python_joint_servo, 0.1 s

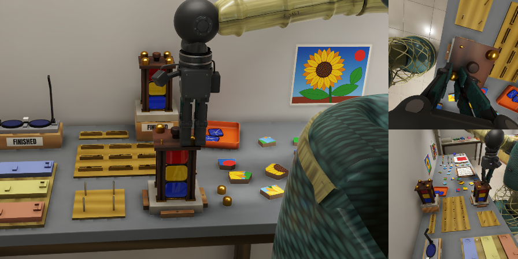R joints 117 11 84 109 116 81 10, 521 197 975, 0 0 -100, 100 -8 0, 16. Torso joints 482. Base. Camera -481 383 1426, 90 -17 -40, -17 -98 3
arm.servo_j([2.047, 0.186, 1.470, 1.904, 2.019, 1.414, 0.173])
arm.gripper.move(0.016)
torso.move(0.482)
base.move(0.000, 0.000, 0.000)

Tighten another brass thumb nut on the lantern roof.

arm.servo_j([2.115, 0.174, 1.405, 1.902, 2.070, 1.356, 0.602])
arm.gripper.move(0.009)
